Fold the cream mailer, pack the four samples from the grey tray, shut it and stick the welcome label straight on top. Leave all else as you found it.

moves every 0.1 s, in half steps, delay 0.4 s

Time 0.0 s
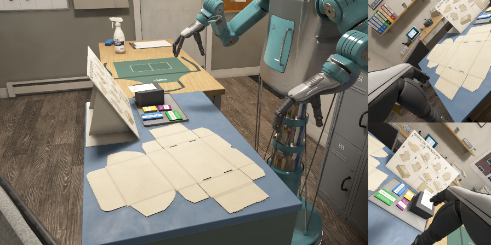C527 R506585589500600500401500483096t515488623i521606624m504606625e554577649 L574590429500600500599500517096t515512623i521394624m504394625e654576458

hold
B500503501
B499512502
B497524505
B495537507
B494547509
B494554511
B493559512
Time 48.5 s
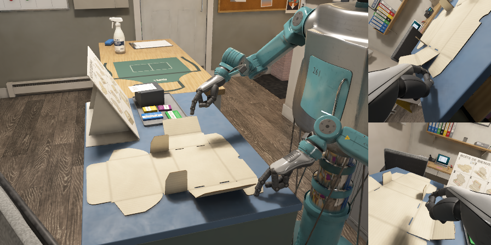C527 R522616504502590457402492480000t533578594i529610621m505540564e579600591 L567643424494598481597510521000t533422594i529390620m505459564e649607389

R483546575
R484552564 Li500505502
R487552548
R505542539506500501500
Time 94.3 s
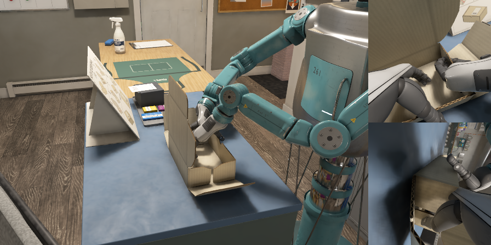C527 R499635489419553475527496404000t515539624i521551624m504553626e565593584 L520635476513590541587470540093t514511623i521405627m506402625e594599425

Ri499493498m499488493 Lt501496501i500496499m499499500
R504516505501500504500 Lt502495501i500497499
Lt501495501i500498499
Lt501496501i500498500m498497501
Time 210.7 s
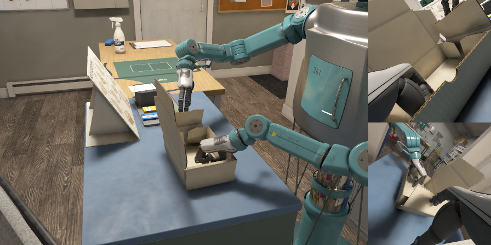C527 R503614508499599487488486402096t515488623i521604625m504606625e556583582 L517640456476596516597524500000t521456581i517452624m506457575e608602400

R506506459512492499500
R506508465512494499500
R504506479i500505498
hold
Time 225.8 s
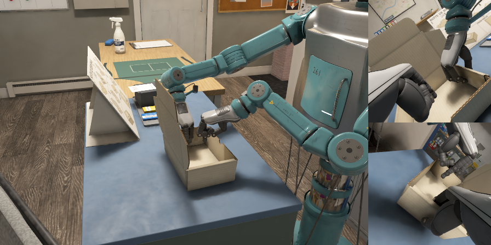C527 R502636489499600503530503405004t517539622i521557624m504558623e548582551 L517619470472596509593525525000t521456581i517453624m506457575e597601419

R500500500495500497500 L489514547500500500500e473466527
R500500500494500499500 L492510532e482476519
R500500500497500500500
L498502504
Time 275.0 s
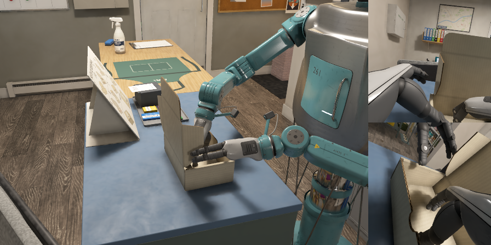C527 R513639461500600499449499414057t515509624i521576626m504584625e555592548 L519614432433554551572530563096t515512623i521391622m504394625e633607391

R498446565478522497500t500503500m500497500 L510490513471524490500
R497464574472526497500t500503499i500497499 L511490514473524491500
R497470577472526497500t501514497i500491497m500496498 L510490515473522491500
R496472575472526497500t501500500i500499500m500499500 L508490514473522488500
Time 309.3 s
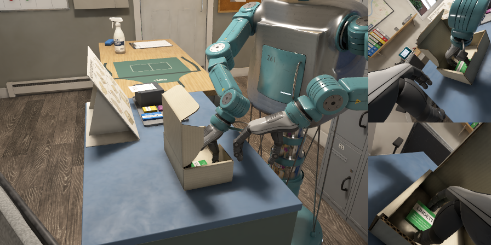C527 R514636452500600500405500470062t515508624i521585625m504585625e531572532 L546605415486599502598514487062t515491624i521415625m504415625e647559417

R568448538502496499500e473464511
R548464564502486499500e449470535
R511480588503476500500
R479492599502470499500
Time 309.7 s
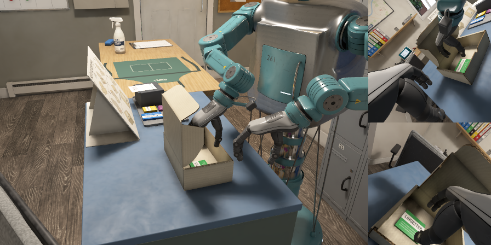C527 R519616453500600499405500470062t515508624i521585625m504585625e525564533 L546605415486599502598514487062t515491624i521415625m504415625e647559417

R460498601502468499500
R455500602502468499500
R455500602502466499500
R455500602503466498500
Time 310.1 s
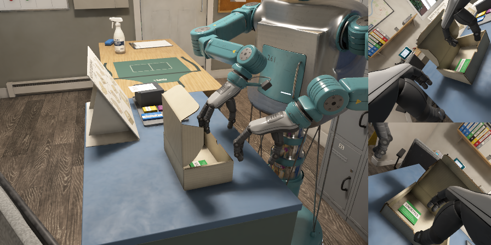C527 R526609467499600499409499459062t515508624i521585625m504585625e512561545 L546605415486599502598514487062t515491624i521415625m504415625e647559417

R453500601502466499500
R453500601502466499500
R450500595502466499500
R449504587502464499500
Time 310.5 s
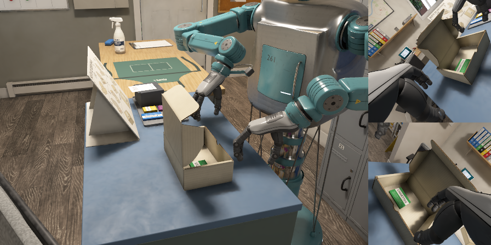C527 R517608488499600499421499439062t515508624i521585625m504585625e499561571 L546605415486599502598514487062t515491624i521415625m504415625e647559417

R446508573500462500500
R443510563502462499500e517476599
R441510557502462499500
R441510554500462500500
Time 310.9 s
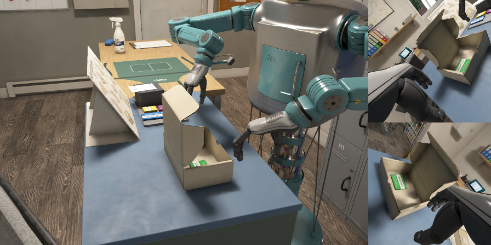C527 R507608508500600500438500421062t515508624i521585625m504585625e497559600 L546605416486599502598514487062t515491624i521415625m504415625e647559417

R441512554500462500500
R441512554500462500500
R441512554501460502500
R443512553501460502500
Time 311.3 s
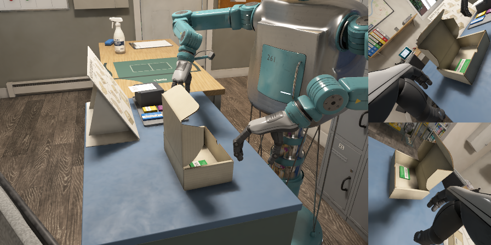C527 R495610521500600500462500407062t515508624i521585625m504585625e501555618 L546605415486599502598514487062t515491624i521415625m504415625e647559417

R443510553500460500500
R441510554500460500500
R443510553500460500500
R443512553500460500500
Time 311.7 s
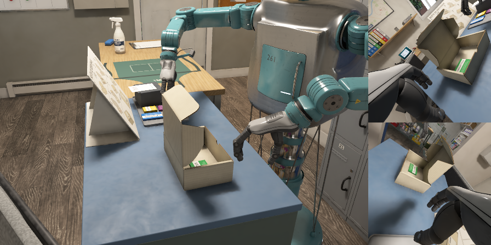C527 R483612533500600500489500401062t515508624i521585625m504585625e504554625 L546605415486599502598514487062t515491624i521415625m504415625e647559417

R455510540500470500500
R478504520501484502500
hold
hold
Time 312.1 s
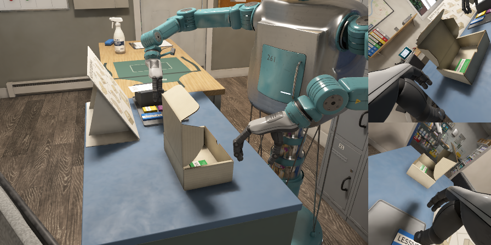C527 R473614543500600500513500401062t515508624i521585625m504585625e504555626 L546605415486599502598514487062t515491624i521415625m504415625e647559417

R500500500500500500500
hold
hold
R500538500t500502500i500498500m500498500e498508494
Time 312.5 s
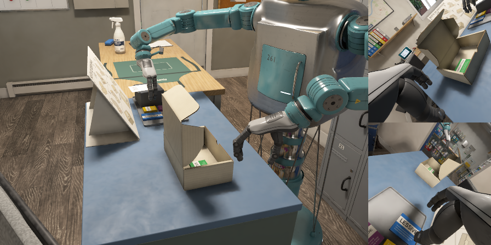C527 R467615548500600500527500404062t515508624i521585625m504585625e503557623 L546605415486599502598514487062t515491624i521415625m504415625e647559417

R500576500t500505500i500496500m500499500e497522487
R499588498t500502500i500498500m500498500e498528484
R499576498
R500560500
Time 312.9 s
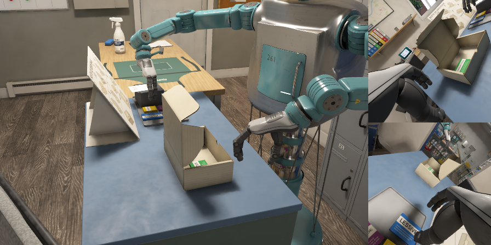C527 R467615548500600500527500404062t515508624i521585625m504585625e503557623 L546605415486599502598514487062t515491624i521415625m504415625e647559417

R500546500
R500536500
R500528500
R500516500
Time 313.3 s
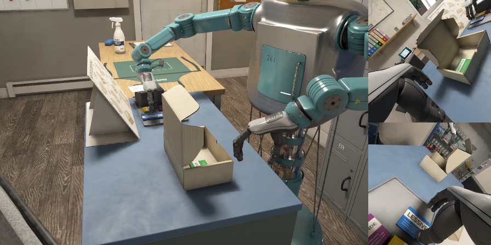C527 R467631548500600500527500404057t515511624i521583625m504584625e502562620 L546605415486599502598514487062t515491624i521415625m504415625e647559417

hold
hold
hold
Rt500505500i500495500m500495500
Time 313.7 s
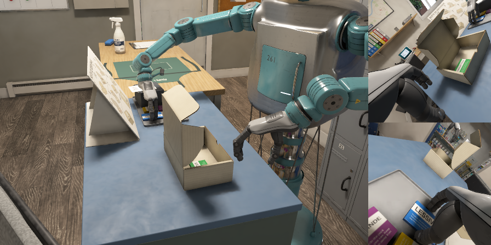C527 R467639548500600500527500404057t515511624i521583625m504583625e502566618 L546605415486599502598514487062t515491624i521415625m504415625e647559417

hold
Ri500495500
Rt500499500i500500501m500499500
Rt500507500i500497500m500499500
Rt501514498i500492499m500496499
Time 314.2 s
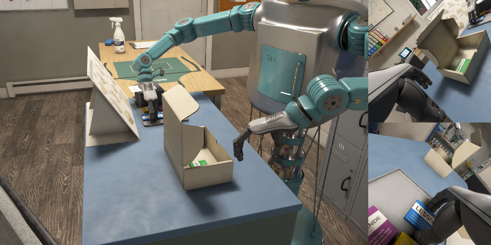C527 R467639548500600500527500404053t515512624i521580625m504580625e502566618 L546605415486599502598514487062t515491624i521415625m504415625e647559417

Rt501520497i500489498m500494499
Ri500489498
Rt501519497i500487498m500492499
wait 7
R501502502
R501500502
R501494502
R501486502
R500476500
R500466500
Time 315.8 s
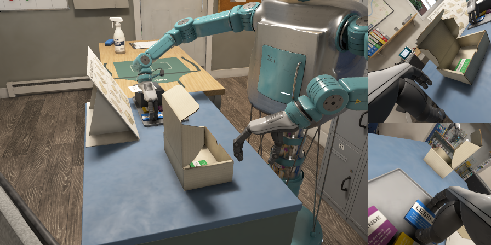C527 R467639548500600500527500404050t515514624i521578625m504579625e502566618 L546605415486599502598514487062t515491624i521415625m504415625e647559417

R499456498
R499448498
R500454500
hold
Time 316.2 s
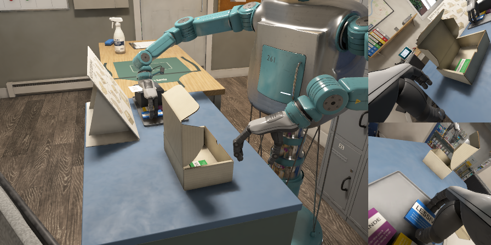C527 R467636548500600500527500404050t515514624i521578625m504579625e503565619 L546605415486599502598514487062t515491624i521415625m504415625e647559417

R500494500
hold
hold
R502464499500502500500
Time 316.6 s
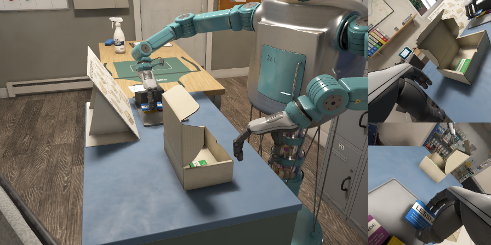C527 R467627548500600500527500404050t515514624i521578625m504579625e503561621 L546605415486599502598514487062t515491624i521415625m504415625e647559417

R508430494500506500500e501468514
R524428479500516500500e505462522
R545452460500528500500
R556474448500536500500
R561484444500540500500
